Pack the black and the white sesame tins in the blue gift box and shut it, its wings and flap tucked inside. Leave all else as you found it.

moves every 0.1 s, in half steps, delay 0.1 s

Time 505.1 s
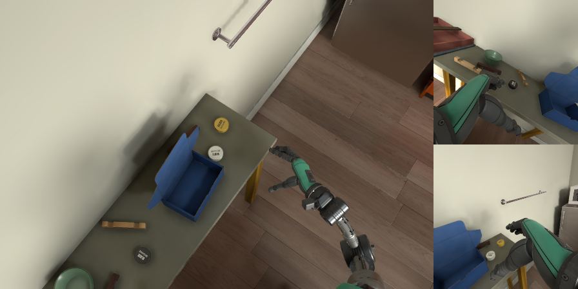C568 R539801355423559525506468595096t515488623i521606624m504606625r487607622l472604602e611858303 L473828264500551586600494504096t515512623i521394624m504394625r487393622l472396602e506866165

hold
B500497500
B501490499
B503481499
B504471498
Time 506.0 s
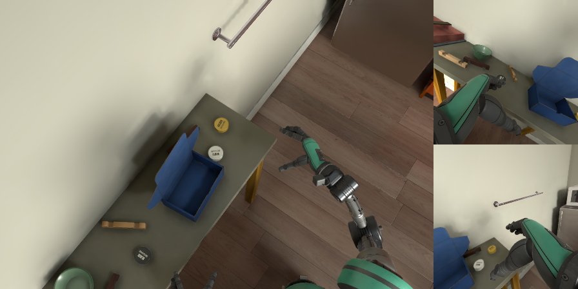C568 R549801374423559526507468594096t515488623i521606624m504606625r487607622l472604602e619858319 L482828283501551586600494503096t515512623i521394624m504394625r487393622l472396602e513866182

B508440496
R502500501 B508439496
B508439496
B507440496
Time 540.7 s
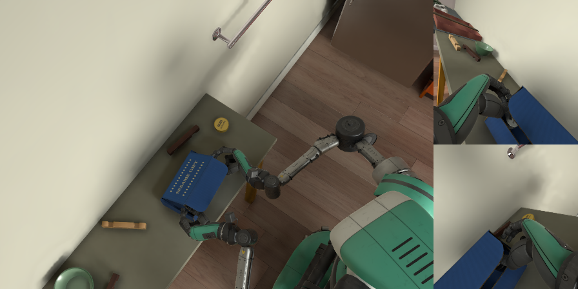C568 R494838374409541501501500600032t515523624i524570625m506570625r490540566l479540558e606827394 L473838332450540577584500555002t515461624i524444626m507446625r490458557l478459552e515842228

hold
R513498499e510514499
R532494495e524526500 Lt501494498r500500501
R548488493e534520506 Lt501494499l500500501
R558484496e539504514
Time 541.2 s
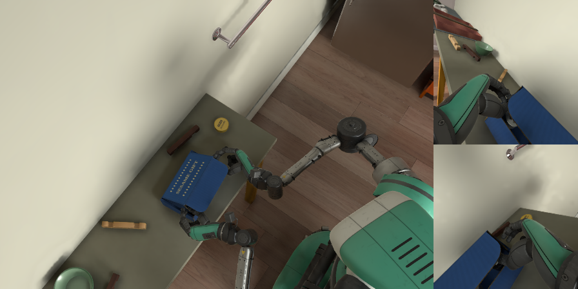C568 R497837373409541501501500600032t515523624i524570625m506570625r490540566l478539559e609830394 L473838332450540577584500555002t515462624i524444626m507446624r490458557l478459552e515842228

R558480507501498498500 L501500503500496500500t501494499m500501500r500500501
R552472520503494495500t500499500i500502500m500502500 L501500503500490500500
R534468518505488489500t500498500 L501502503498486499500
R513468506508480484500 L501502503498484499500
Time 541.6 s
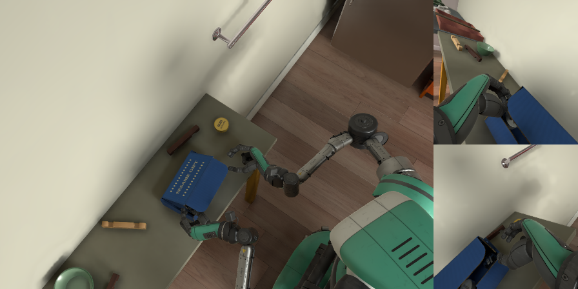C568 R510832375410543499498498600034t515523624i524571625m506571625r490540566l478539559e621827400 L473838332446540574581500559001t515461625i523444626m507446625r490458559l478459553e515843231

R496472495511474481500t500497500i500502500m500502500 L501502503500484500500
R489472488510474478500t500499500i500501500 L501502503500484500500
R487474484510474478500t500497500i500503500m500503500e492462509 L501502503500484500500
R487474484512472479500t500499500i500501500m500501500 L501502503500484500500
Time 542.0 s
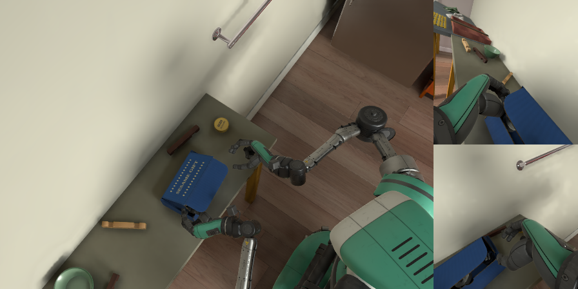C568 R510826373419557487479493598038t515520624i524573625m506573625r490540566l478539559e621819402 L473838332438540567573500568000t515461625i523445625m507446625r490458559l478459553e516845238

R486474486512474479500t500496500i500504500m500504500 L501500503500488500500
R484476484510474478500t500499500i500501500m500501500 L501500503498494499500t501496499r500500501l501500501e506508516
R482476483510474478500t500496500i500504500m500504500
R483476482512474479500t500499500i500501500m500501500
